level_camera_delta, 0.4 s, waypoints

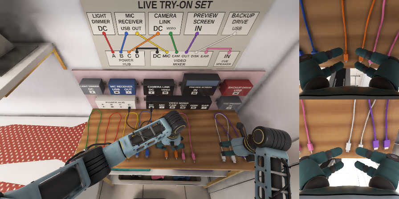R 361 591 209, 0 98 18, 100 0 -1, 24, tips 19 -20 109, 19 20 109, -19 20 109, -19 -20 109. L 89 636 249, -1 100 -2, 100 1 -1, 23, tips 19 20 109, 19 -20 109, -19 -20 109, -19 20 109. Base. Head 0 49. Camera 670, -1 75 66, 100 1 0

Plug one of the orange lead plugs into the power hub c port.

R497499500500500499499t500499500i500500500m500500501r500500500 L497500500500500499499t500500500i500500500m500500500r500500500 B500501500
